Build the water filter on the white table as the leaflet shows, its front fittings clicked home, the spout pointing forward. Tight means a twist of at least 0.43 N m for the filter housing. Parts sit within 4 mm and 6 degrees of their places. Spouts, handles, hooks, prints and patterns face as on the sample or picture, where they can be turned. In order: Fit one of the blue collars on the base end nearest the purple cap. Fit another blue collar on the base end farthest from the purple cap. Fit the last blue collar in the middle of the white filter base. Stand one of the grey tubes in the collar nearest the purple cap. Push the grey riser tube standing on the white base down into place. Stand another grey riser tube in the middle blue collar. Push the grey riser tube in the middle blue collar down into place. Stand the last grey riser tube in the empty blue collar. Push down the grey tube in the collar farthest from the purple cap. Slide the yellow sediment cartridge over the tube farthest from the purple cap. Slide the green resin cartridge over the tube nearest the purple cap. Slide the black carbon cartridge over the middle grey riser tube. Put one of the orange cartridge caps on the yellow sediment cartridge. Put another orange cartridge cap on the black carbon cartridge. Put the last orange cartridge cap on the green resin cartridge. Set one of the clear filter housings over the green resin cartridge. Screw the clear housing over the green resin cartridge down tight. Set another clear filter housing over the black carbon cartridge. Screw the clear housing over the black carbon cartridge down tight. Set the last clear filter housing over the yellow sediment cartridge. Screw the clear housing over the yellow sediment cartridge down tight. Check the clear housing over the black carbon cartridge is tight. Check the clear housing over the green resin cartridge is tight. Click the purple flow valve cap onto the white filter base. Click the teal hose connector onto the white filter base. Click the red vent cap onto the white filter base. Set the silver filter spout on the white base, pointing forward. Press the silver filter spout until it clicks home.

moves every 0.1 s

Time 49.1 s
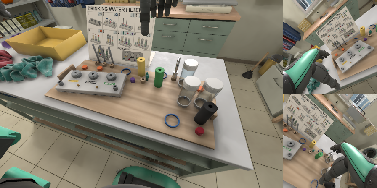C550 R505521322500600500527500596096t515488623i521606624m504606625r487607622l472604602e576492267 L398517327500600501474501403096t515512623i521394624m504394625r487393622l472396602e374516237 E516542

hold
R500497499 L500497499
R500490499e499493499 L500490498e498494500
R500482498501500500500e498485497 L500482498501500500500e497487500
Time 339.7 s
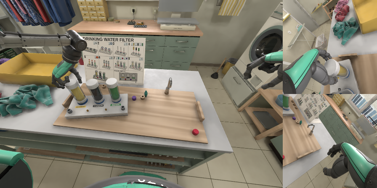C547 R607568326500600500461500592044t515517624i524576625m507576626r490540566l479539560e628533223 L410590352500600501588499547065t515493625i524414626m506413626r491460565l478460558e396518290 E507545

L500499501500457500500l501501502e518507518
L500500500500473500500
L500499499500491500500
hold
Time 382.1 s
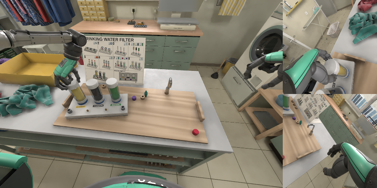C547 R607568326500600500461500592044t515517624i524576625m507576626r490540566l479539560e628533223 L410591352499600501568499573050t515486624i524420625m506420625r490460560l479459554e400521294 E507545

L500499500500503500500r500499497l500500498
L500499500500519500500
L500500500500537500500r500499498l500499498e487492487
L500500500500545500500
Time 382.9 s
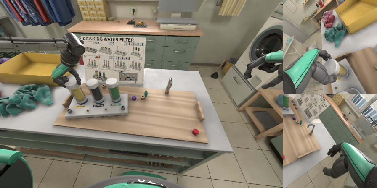C547 R607568326500600500461500592044t515517624i524576625m507576626r490540566l479539560e628533223 L410591352500600501599500512053t515487625i524419625m506419626r490459558l478459552e392519286 E507545

L501500500t500501500i500498500m500498500
Lt500502500i500498500m500498500
Lt500506500i500495500m500494500r500500501l501500501
Lt500505500i500495500r500500503l500500502
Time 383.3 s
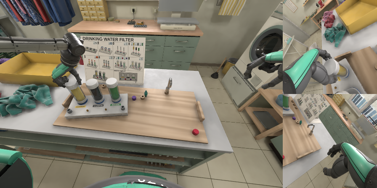C547 R607568326500600500461500592044t515517624i524576625m507576626r490540566l479539560e628533223 L410591352500600501599500513061t515491625i524416625m506415626r490459559l478459553e392519286 E507545

Li500497500m500497500r500500504l500500503
Lr500500504l500500503
L500500500500497500500m500501500r500499503
L499499500500481500500r500500502l500500502e511498511
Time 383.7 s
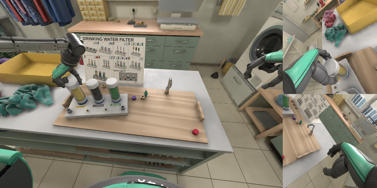C547 R607568326500600500461500592044t515517624i524576625m507576626r490540566l479539560e628533223 L410591352500600501598500518065t515493625i524414625m506413625r490459564l478459557e392519286 E507545

L499499500500464500500r500500502
L500500501500456500500
L500501500500457500500l501500501
L500499500500473500500r500501501l501502502e511503510
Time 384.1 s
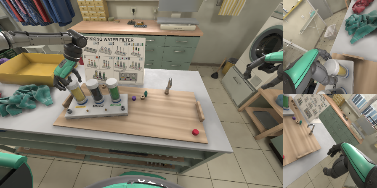C547 R607568326500600500461500592044t515517624i524576625m507576626r490540566l479539560e627533222 L410591352500600501571499571065t515493625i524414625m506414625r490459565l478460558e399521293 E507545

hold
L500499499500499500500l500501501
L500500499t500498500i500503500m500503500
Lt500495500i500505500m500505500
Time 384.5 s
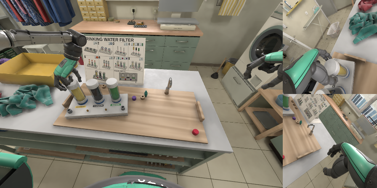C547 R607568326500600500461500592044t515517624i524576625m507576626r490540566l479539560e628533223 L410591352500600501568499573063t515492625i524415625m506415626r490460566l478461559e400521294 E507545

Li500505500m500505500
Lt500496500i500505500m500505500
Lt500496500i500505500m500505500
Lt500496500i500505500m501500500
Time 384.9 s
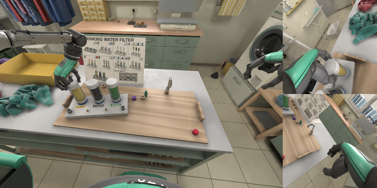C547 R607568326500600500461500592044t515517624i524576625m507576626r490540566l479539560e628533223 L410591352499600501568500573053t515488625i524420625m506419626r490460566l478461559e401521294 E507545

Lt500499500i499501500m500501500
Lt500491499i499503500m500504499r500500499l501500499
Lt500483498i499508499m500509498r500500497l501500497
Lt501478496i499511498m500512497
Lr500500497
Lt501478496i499513498m500513497r500500497l501500498
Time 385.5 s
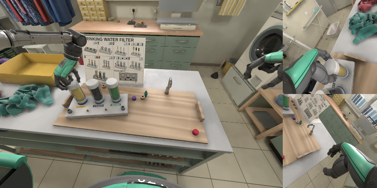C547 R607568326500600500461500592044t515517624i524576625m507576626r490540566l479539560e628533223 L410591352500600501568500573050t515486624i524421625m506420625r490460562l479461556e401521294 E507545

Ll501499498
L500499500r500500497l501499498
Lr500500497l500500498
L500499500500503500500
L500499500500519500500r500499497l500500498
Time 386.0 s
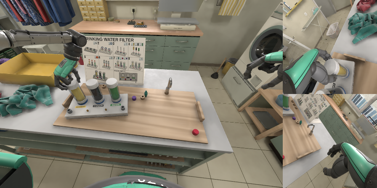C547 R607568326500600500461500592044t515517624i524576625m507576626r490540566l479539560e628533223 L410591352500600501572500569050t516486624i524421625m506420625r491460559l479461553e400521294 E507545

L500500500500537500500
L500500500500545500500e482493482
L500500500500543500500t501483498i499509499m499509498l500499499
L501500500500526500500t500494500i500503500m500503500l500500501
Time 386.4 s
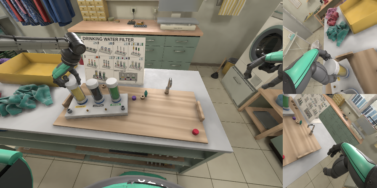C547 R607568326500600500461500592044t515517624i524576625m507576626r490540566l479539560e628533223 L410591352500600501599500516051t516486624i524421625m506420625r491459557l479460552e393518287 E507545

L501500500500509500500t500501500i500499500m500499500r500500501l500500501
Lt499501500i500499500m501499500
Lt499502500i500498500m500498500
Lt500502500i500498500m500498500
